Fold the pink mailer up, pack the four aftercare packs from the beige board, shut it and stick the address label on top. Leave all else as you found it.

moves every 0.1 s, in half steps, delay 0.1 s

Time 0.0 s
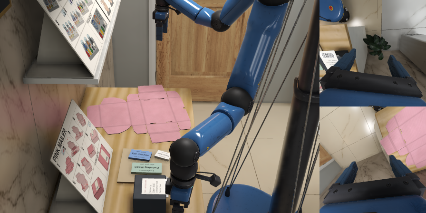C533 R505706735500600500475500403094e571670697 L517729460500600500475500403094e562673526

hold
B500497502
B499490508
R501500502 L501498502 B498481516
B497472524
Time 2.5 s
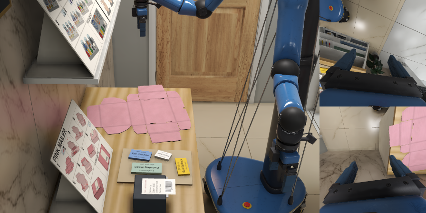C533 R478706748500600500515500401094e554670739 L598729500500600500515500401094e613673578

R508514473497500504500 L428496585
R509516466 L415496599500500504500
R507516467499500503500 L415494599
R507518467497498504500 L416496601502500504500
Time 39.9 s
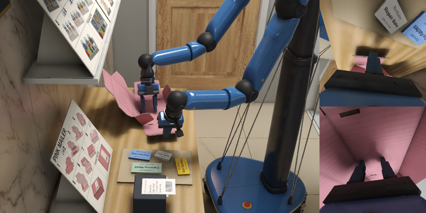C533 R490766654507593463598500519045e557702709 L508756596484592536402490482000e588711609

L496544500497498499500
L496544502
L495532507
L492522523
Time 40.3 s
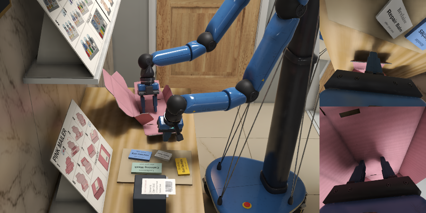C533 R490766654507593463598500519045e557702709 L508763596483592534402489481000e589711610

L489514538503500501500
L487504546512502509500
L487496548523504517500
L488486536528504514500
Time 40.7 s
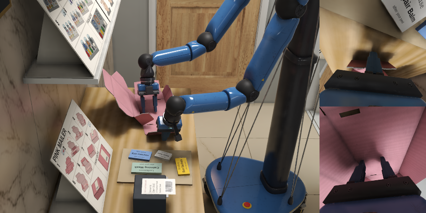C533 R490766654507593463598500519045e557702709 L506764605479589540403486482000e591713612

L491476525525504509500
L490464524516502505500
L491458530
L490456540
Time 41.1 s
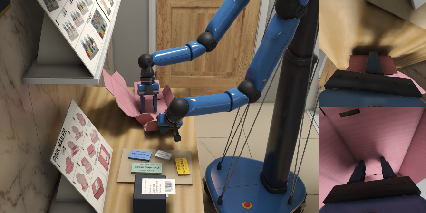C533 R490766654507593463598500519045e557702709 L505759610475581553403482481000e592713612

L487458548
L483464557
L483470564
L485482561
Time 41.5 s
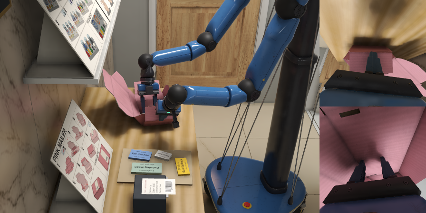C533 R490766654507593463598500519045e557702709 L502748622475581553403482481000e591713616

L488492552
L490498533
L493496513499500498500
L495474496492500498500
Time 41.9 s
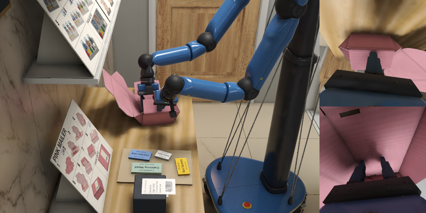C533 R490766654507593463598500519045e557702709 L501746631475581553403483481000e591713618

L498450488482498496500
L496436497474494494500
L492436511469494494500
L492460511479496495500
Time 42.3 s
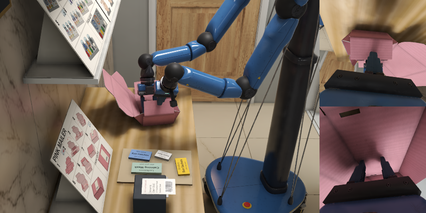C533 R490766654507593463598500519045e557702709 L501736630476587542403483481000e588712619

hold
L497502499
hold
R502518504502500499460 L493506504501502497540
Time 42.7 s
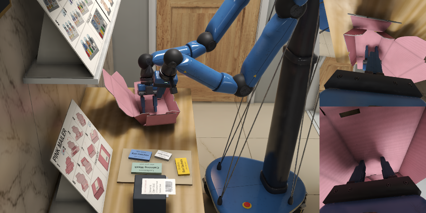C533 R490766654507593463598500519045e557702709 L501731632477591533403483481000e585711621

R503480519501506502460 L474516532502502492540
R503438539499514503460 L458524564503500485540
R507410555497518504500 L457532576502500483540
R520414569497516504471 L468538570503500485540
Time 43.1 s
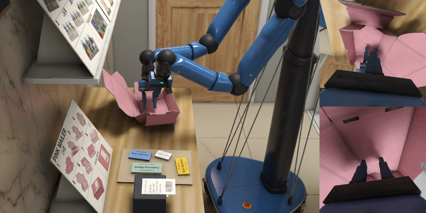C533 R490760658504593463599501513030e562705713 L496734639483592535402489481000e580709623

R530432579497516504500 L479546562504500486535
R537450585499518503500 L486554553502500492500
R552474586499518503500 L490568544503500496500
R563494586499516503500 L494580535
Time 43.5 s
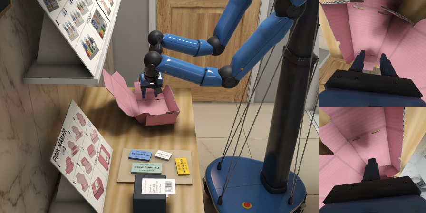C533 R496745675496592461600505500000e572712721 L490744653493593537402500482046e572704628

R575506582499516503500 L496586523
R580512575499516503500 L499582507
R576534563499516503500 L502560499
R561560549499516503500 L501536497
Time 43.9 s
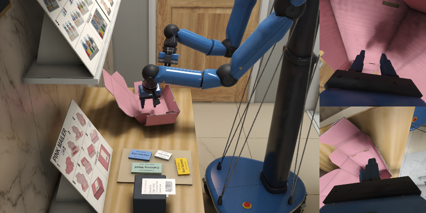C533 R511745692488591461599508487000e592718730 L489762658494593537402501482046e572704630

R524582523499512503500 L499524498
R486590503501508502500 L502524499
R455562497 L502526499
R437526498500500500500
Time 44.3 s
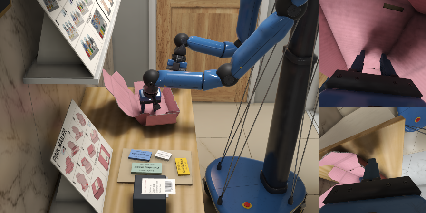C533 R518761699482591462597510478000e605719732 L489766658493592538402499482045e572704630

R432496487
R435492474
R446488452
R462482434 L502526499499500498500
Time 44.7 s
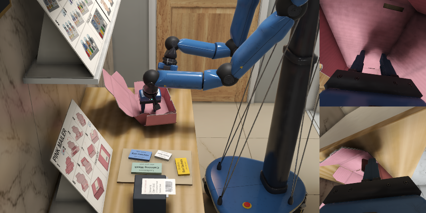C533 R505762696482591462597510478000e593718730 L489766658493592538402500482045e572704630

R488488429
R508500432
R519508446
R522512465
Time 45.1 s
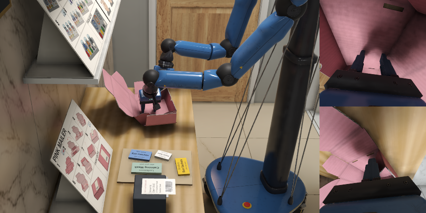C533 R502759682482591462597510478000e588717727 L489766658493592538402500482045e572704630

R512510484
R499504498
R479496520
R460490543
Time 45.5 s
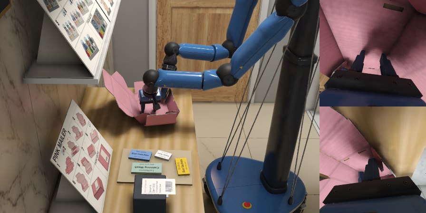C533 R506760677482591462597510478000e590718726 L489766658493592538402500482045e572704630

R445488562
R433490573
R418488568
R408486553
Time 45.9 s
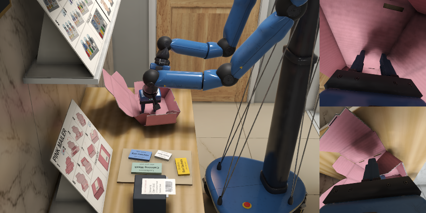C533 R493757692482591462597510478000e578715728 L489766658493592538402500482045e572704630

R400488541
R394494531
R388506516
R391518496
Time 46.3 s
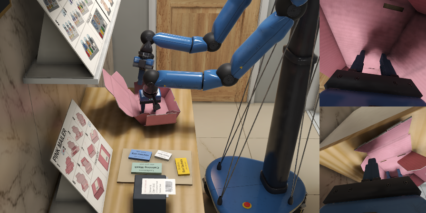C533 R474755700483591462597509478000e563709729 L489766658493592538402500482045e572704630

R414530463
R449540437
R507538442
R552530462
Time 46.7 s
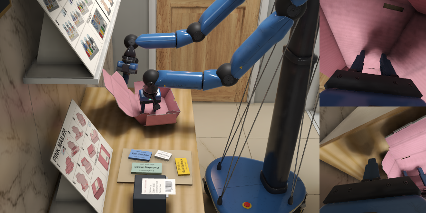C533 R457760693483591462597509478000e545695725 L489766658493592537402500482045e572704630

R560520490
R558518502
R558512498
R560502488
